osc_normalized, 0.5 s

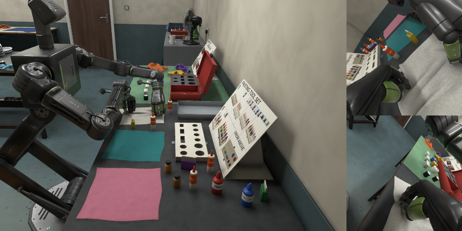R 335 137 15, 8 0 -100, -1 100 0, 0, tips 17 48 120, 22 59 125, 4 56 124, -12 53 122, -27 55 109. L 506 129 13, 9 0 -100, 0 100 0, 0, tips 16 -60 115, 25 -50 122, 4 -51 123, -13 -53 122, -28 -56 109. Base. Camera 594 -1121 620, 1 90 -44, 100 0 2

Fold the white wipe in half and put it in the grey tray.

[0.004, 0.007, 0.021, 0.011, 0.001, 0.000, 1.00, 0.000, 0.006, -0.001, 0.001, -0.011, -0.002, -0.003, -0.017, -0.002, 0.000, -0.012, 0.000, -0.001, -0.007, 0.000, -0.002, -0.012, 0.015, -0.011, 0.004, -0.002, 1.00, 0.005, -0.050, -0.013, 0.002, 0.004, -0.004, 0.000, 0.030, 0.000, -0.001, 0.006, 0.001, -0.002, 0.001, 0.001, 0.000, 0.000, 0.000]
